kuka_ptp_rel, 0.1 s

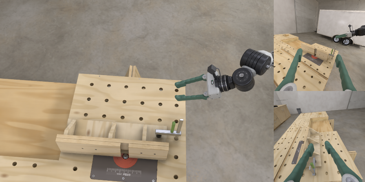R joints 22 59 9 139 -57 -51 -82, 551 -423 329, 89 -1 -45, 3 -100 8, 42. L joints 34 40 -12 128 -46 -4 -124, 519 117 345, 48 -86 -14, -87 -48 -3, 124. Torso joints 522. Camera 676 249 1340, 4 -55 -84, -100 -8 1

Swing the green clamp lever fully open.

R: PTP_REL {A1 0.44, A2 -2.04, A3 -2.59, A4 -0.65, A5 0.38, A6 -1.97, A7 -0.91}
R: GRIP(39.8)
